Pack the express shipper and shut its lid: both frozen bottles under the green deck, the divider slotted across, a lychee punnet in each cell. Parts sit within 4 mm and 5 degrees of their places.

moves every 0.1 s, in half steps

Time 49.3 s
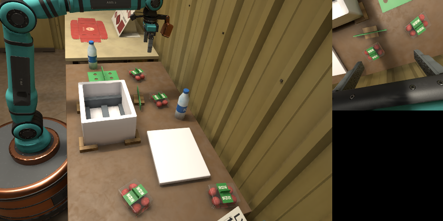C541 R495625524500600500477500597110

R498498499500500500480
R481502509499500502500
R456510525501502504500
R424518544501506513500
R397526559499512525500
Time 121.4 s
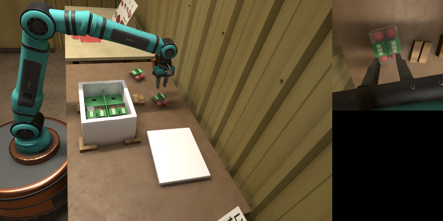C541 R520672502499600500413500451035

hold
hold
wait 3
R499498498
R499498496
hold
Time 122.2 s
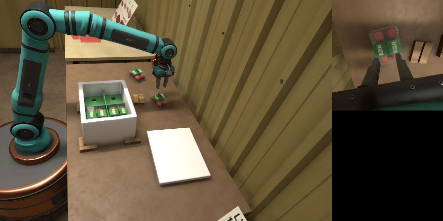C541 R520672502500600500413500451035

hold
hold
hold
R500524500
R499550502
R499566502
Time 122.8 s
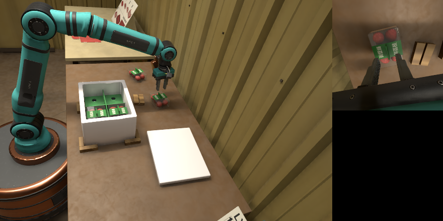C541 R520677502500600500413500451035

R498566501
R498558499
R498546499
R498532499
hold
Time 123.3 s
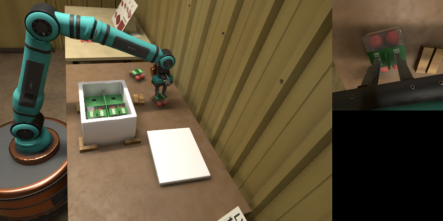C541 R520687502500600500413500451035

hold
hold
hold
R498498499500500500466
hold
hold
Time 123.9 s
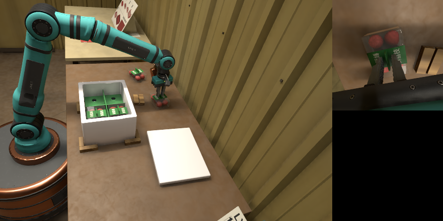C541 R520688502500600500413500451007

hold
R498492499
R497468497
R495440496500502500500
R491422495
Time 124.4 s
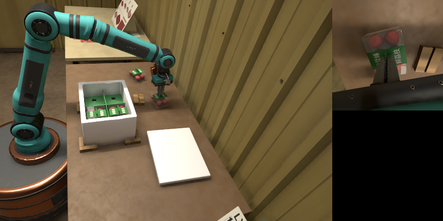C541 R520684502500600500413500451004

R488420492
R489442495500502500500
R493464496
hold
hold
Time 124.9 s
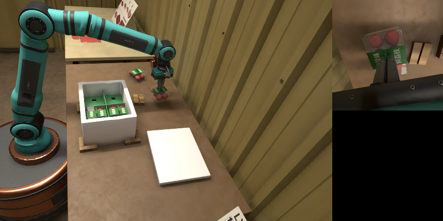C541 R519674501500600500412500452004

hold
R484466491500502500500
R469436483500504500500
R446404469501506498500
R428392460501508498500
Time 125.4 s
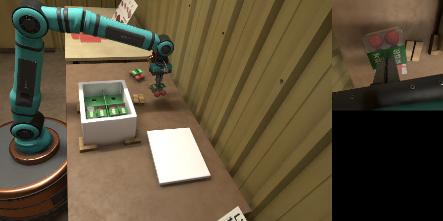C541 R514665499500600500411500454004

R410392449500510500500
R398398441500510500500
R391408437500510500500
R384416433500510500500
R380424432498510501500
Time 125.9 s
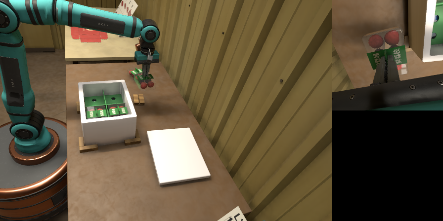C541 R494647487501600500408501460004

R376432429498510501500
R373440426498510501500
R371452425500510500500
R371476425500510500500
R380504432
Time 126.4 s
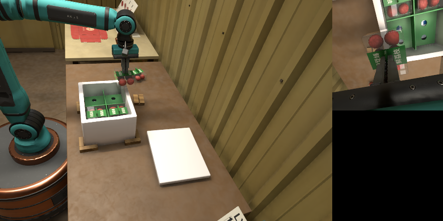C541 R470638473501600500406501466004

R410540449
R444568468
R473588484499502502500
R487596494
R494596498
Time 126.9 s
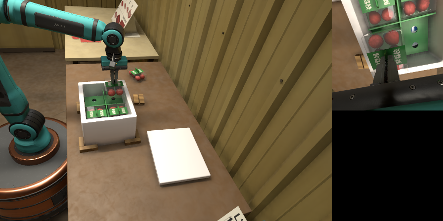C541 R461650468500600500405500467004

R496592499
R498580499
R496564499
R498538501
R498518501
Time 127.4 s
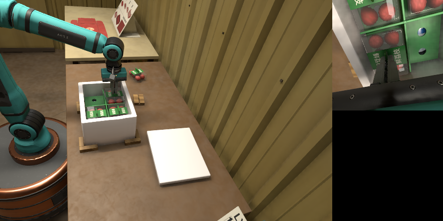C541 R461666468500600500405500468004

hold
R498500499
hold
hold
R498498499500500500531
hold
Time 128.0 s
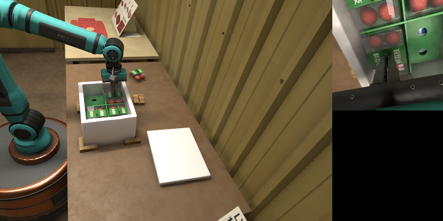C541 R460667468500600500405500468005

hold
hold
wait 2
R498480501
R499450504
R503426526500498500500
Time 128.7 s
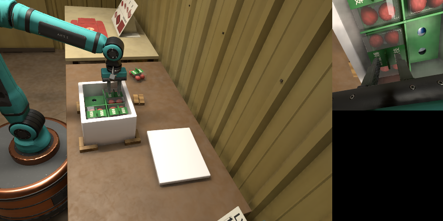C541 R460664468500600500405500468035

R510416561500494500500
R519430598500490500500
R526454625500486500500
R528478640500484500500
R530498649500482500500
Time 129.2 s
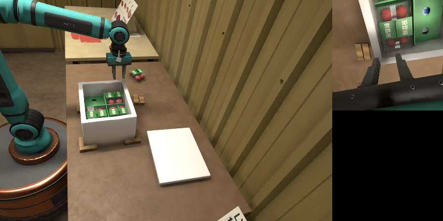C541 R465653486500600499408500462035

R529510651502482501500
R531518653502482499500
R529524653502482499500
R529528651502480499500
R529530651502480501500
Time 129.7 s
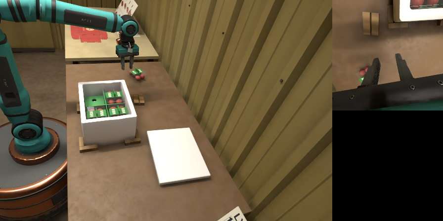C541 R470655512500600499412500452035

R530532649502480501500
R530534649502480501500
R530538649502480501500
R530542647502482501500
R529546643502484501500
